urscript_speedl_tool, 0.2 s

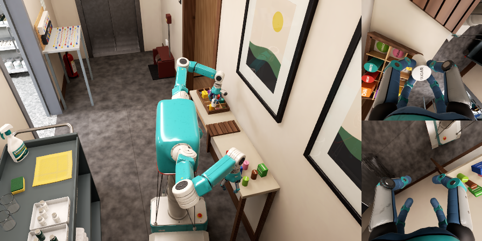R 247 1147 841, 0 100 0, 89 0 45, 59, tips 0 -36 123, 36 0 123, 0 36 123, -36 0 123. L 257 1267 1740, -13 99 -5, -2 -5 -100, 33, tips 0 22 123, 24 0 123, 0 -24 123, -22 0 123. Base. Camera 2276, 0 65 76, 100 1 0

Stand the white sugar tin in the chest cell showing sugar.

speedl(in_tool([0.001, -0.001, 0.000, 0.00, 0.00, 0.00]), a=5) # right
rq_move(134) # right
set_thumb([0.000, 0.000, 0.000]) # right
set_index([0.000, 0.000, 0.000]) # right
set_middle([0.000, 0.000, 0.000]) # right
set_ring([0.000, 0.000, 0.000]) # right
speedl(in_tool([-0.083, -0.272, 0.016, -0.11, -0.16, 1.40]), a=5) # left
rq_move(218) # left
set_thumb([0.000, 0.000, 0.000]) # left
set_index([-0.002, -0.005, -0.001]) # left
set_middle([0.005, 0.004, 0.000]) # left
set_ring([-0.006, -0.005, 0.002]) # left
set_base([0.000, 0.000, 0.00])
